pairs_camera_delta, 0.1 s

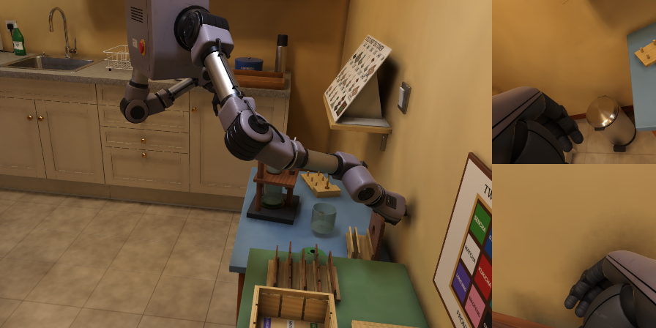R 411 139 1242, 7 45 89, 99 11 -13, 28, tips 15 25 125, 22 68 125, 5 68 125, -11 40 66, -27 38 60. L -105 -226 1843, -5 89 45, -88 17 -44, 31, tips 15 -24 125, 23 -70 125, 5 -69 125, -11 -40 66, -27 -37 59. Base. Camera 792, 5 -91 -40

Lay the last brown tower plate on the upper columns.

R: position x=-1 y=+5 z=+2 rotation rx=-0.2 ry=-0.1 rz=+0.0 grip=-1 thumb thumb_x=+0 thumb_y=+0 thumb_z=+0 index index_x=+0 index_y=+0 index_z=+0 ring ring_x=+0 ring_y=+0 ring_z=+0 little little_x=+0 little_y=+0 little_z=+0 | L: position x=+0 y=+0 z=+0 grip=+1 thumb thumb_x=+0 thumb_y=+0 thumb_z=+0 index index_x=+0 index_y=+1 index_z=+0 ring ring_x=+0 ring_y=-1 ring_z=+0 little little_x=+0 little_y=+0 little_z=-1 | base forward=+0 left=+0 turn_left=+0.0
